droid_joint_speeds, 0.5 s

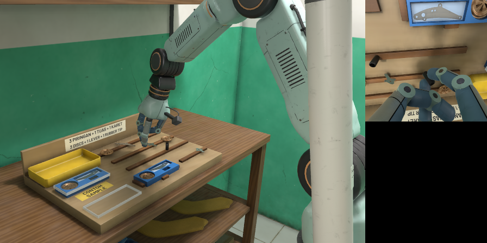R joints 7 16 102 14 39 -75, 513 -32 92, 23 10 -97, 50 84 20, 17, tips 0 27 100, 11 5 148, -11 4 148. Torso joints 164. Base. Camera -169 662 515, 58 -74 -35, -78 -63 3

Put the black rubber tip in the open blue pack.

[-0.39, -0.01, 0.04, -1.11, 0.31, 0.78, 0.98, 0.000, 0.000, 0.000, 0.000, 0.000, 0.000, 0.000, 0.000, 0.000, 0.000, 0.000, 0.000, 0.000]
